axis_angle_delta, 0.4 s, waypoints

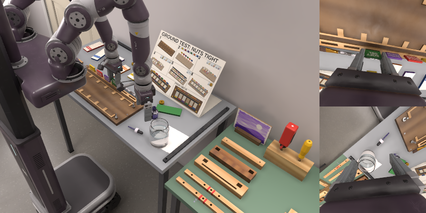R 239 -409 1004, 0 0 -100, 42 91 0, 94. L 371 -41 887, 0 0 -100, 0 100 0, 47. Base. Camera -353 -1056 1828, 54 50 -68, 70 -72 2

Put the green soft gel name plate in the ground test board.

right position: 0.0 0.0 0.0
left position: 0.1 0.0 -1.1; rotation: -0.80 -0.58 0.12 0.1; gripper: 3.7
base: 0.0 0.0 0.0
